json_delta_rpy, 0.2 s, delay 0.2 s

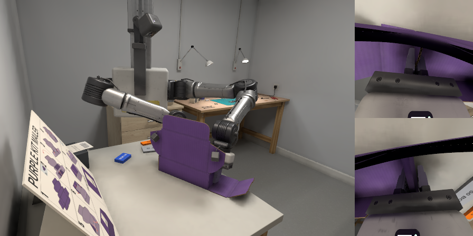R 462 139 23, 21 -19 -96, -61 -79 2, 20. L 597 300 20, 24 -19 -95, -62 -79 0, 3. Base. Camera 1232 89 437, -95 10 -29, 9 99 4

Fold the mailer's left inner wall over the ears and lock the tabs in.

{"right": {"position": {"x": -0.3, "y": 0.0, "z": 0.9}, "rotation": {"roll": 0.1, "pitch": 0.0, "yaw": 0.4}}, "left": {"grip": 0.00}}
